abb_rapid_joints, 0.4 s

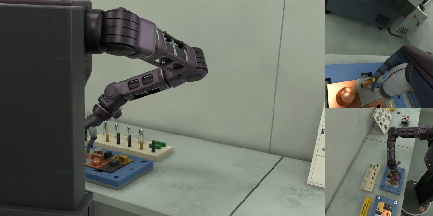R joints 69 36 -111 112 91 -36 -47, 306 -2 898, -4 2 -100, -38 93 4, 2, tips 13 29 104, 13 49 105, 6 38 53, -8 36 48, -18 35 43. Torso joints 779. Base. Camera -949 -392 1371, 96 11 -25, 13 -99 3
MoveAbsJ [69.2,36.0,-110.9,111.6,91.2,-36.2,-47.0], vmax, fine, tool0;
g_MoveTo 1.6;
Set_thumb [12.9,29.3,103.9];
Set_index [13.4,48.8,104.5];
Set_middle [5.6,38.1,53.3];
Set_ring [-8.1,36.0,47.5];
Set_little [-18.3,35.1,43.2];
Set_torso [778.5];
Set_base [0.0,0.0,0.0];

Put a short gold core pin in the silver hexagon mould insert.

MoveAbsJ [68.0,35.7,-111.0,110.3,91.3,-35.8,-48.2], vmax, fine, tool0;
g_MoveTo 0.0;
Set_thumb [13.7,37.1,101.3];
Set_index [14.5,41.5,101.9];
Set_middle [5.6,38.1,53.1];
Set_ring [-8.2,36.1,47.3];
Set_little [-18.1,35.1,43.2];
Set_base [0.0,0.1,0.0];
